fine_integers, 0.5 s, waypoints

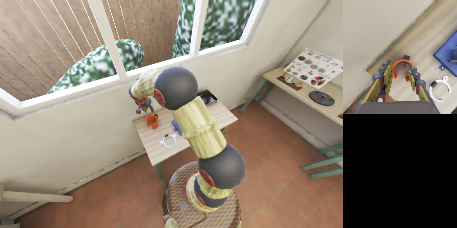R 647 102 196, 26 -19 -95, -59 -80 0, 36. Camera 46 166 920, 55 -23 -80, -38 -93 0
64728,10193,19590,28537,-9397,4669,3603

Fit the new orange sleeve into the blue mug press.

64201,14734,14590,28454,-9640,4824,3603
